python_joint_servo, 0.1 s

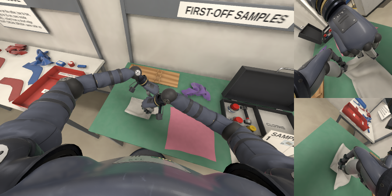R joints 37 25 -64 111 50 -70 -8, 391 24 962, -2 -6 -100, 23 97 -7, 0, tips 15 40 125, 24 49 125, 9 52 125, -10 43 56, -22 42 51. L joints 64 26 -85 80 104 -56 -63, 492 5 962, -2 -6 -100, 23 97 -6, 0, tips 15 -40 124, 22 -47 124, 7 -51 126, -10 -43 56, -22 -42 51. Torso joints 849. Base. Head 6 57. Camera 120 7 1546, 54 5 -84, 10 -100 0
right.servo_j([0.650, 0.438, -1.119, 1.932, 0.867, -1.215, -0.136])
right.gripper.move(0.000)
right.move_thumb(0.015, 0.040, 0.125)
right.move_index(0.024, 0.049, 0.125)
right.move_middle(0.009, 0.052, 0.125)
right.move_ring(-0.010, 0.043, 0.056)
right.move_little(-0.022, 0.042, 0.051)
left.servo_j([1.116, 0.451, -1.491, 1.388, 1.823, -0.974, -1.104])
left.gripper.move(0.000)
left.move_thumb(0.015, -0.040, 0.124)
left.move_index(0.022, -0.047, 0.124)
left.move_middle(0.007, -0.051, 0.126)
left.move_ring(-0.010, -0.043, 0.056)
left.move_little(-0.022, -0.042, 0.051)
torso.move(0.849)
base.move(0.000, 0.000, 0.000)
head.move(0.100, 0.999)

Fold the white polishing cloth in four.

right.servo_j([0.681, 0.371, -1.133, 1.889, 0.848, -1.250, -0.112])
right.move_thumb(0.018, 0.070, 0.110)
right.move_index(0.019, 0.035, 0.119)
right.move_middle(0.004, 0.038, 0.118)
right.move_ring(-0.011, 0.042, 0.057)
right.move_little(-0.021, 0.042, 0.051)
left.servo_j([1.112, 0.492, -1.464, 1.389, 1.851, -1.005, -1.147])
left.move_thumb(0.018, -0.068, 0.112)
left.move_index(0.020, -0.036, 0.119)
left.move_middle(0.005, -0.037, 0.117)
left.move_ring(-0.011, -0.043, 0.056)
left.move_little(-0.021, -0.041, 0.051)
head.move(0.102, 0.998)
